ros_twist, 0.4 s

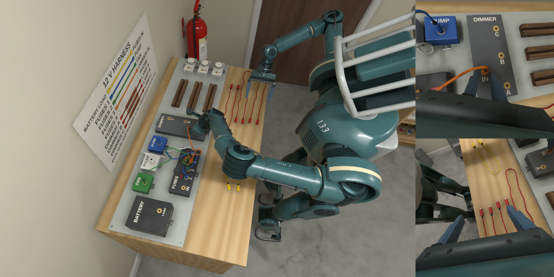R 307 -258 149, 2 62 -79, 100 -6 -2, 95. L 581 -56 80, 51 -19 -84, -35 -94 0, 26. Base. Camera 386 553 1019, 10 -52 -85, -98 -21 1

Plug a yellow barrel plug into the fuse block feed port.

right_twist: {linear: {x: 0.021, y: 0.201, z: -0.014}, angular: {x: 0.01, y: -0.02, z: 0.26}}
right_gripper: {position: 0.041}
left_twist: {linear: {x: -0.077, y: 0.058, z: 0.210}, angular: {x: -0.11, y: 0.16, z: 0.21}}
left_gripper: {position: 0.026}
cmd_vel: {linear: {x: 0.000, y: 0.000}, angular: {z: 0.000}}
